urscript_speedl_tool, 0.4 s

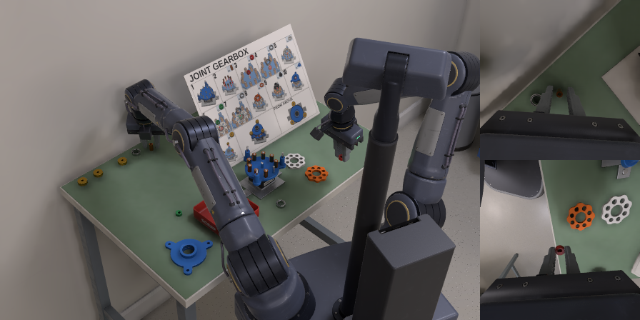R 282 1190 1383, 13 99 11, -67 0 75, 17. L -267 1258 1514, 1 97 24, 100 0 -5, 26. Base. Camera 1282, 0 66 75, 100 0 0

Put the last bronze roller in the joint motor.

speedl(in_tool([0.000, 0.000, 0.000, 0.00, 0.00, 0.00]), a=5) # right
rq_move(255) # right
speedl(in_tool([-0.001, -0.002, 0.006, 0.00, -0.01, 0.00]), a=5) # left
rq_move(254) # left
set_base([0.000, 0.000, 0.000])
